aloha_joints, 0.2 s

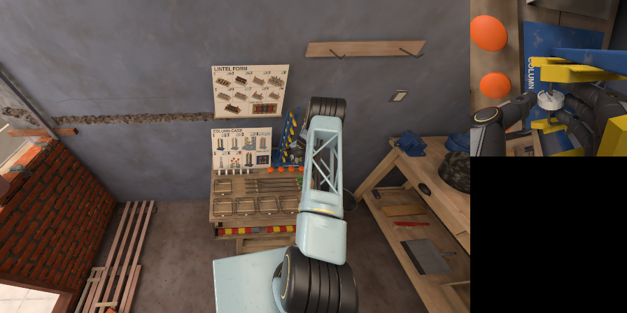R joints 24 69 -5 76 30 21 -45, 839 -364 88, 30 -3 -95, 95 -10 30, 41, tips 0 -30 175, 30 24 177, 0 35 179, -30 24 177. Torso joints 728. Base. Camera 18 190 1079, 67 -11 -74, -16 -99 0
[0.417, 1.210, -0.088, 1.323, 0.523, 0.363, -0.794, 0.27, 0.000, -0.030, 0.175, 0.030, 0.024, 0.177, 0.000, 0.035, 0.179, -0.030, 0.024, 0.177, 0.728, 0.000, 0.000, 0.000]

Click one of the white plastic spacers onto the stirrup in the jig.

[0.417, 1.210, -0.088, 1.324, 0.523, 0.362, -0.794, 0.28, 0.000, -0.031, 0.175, 0.030, 0.025, 0.177, 0.000, 0.035, 0.179, -0.030, 0.025, 0.177, 0.728, 0.000, 0.000, 0.000]
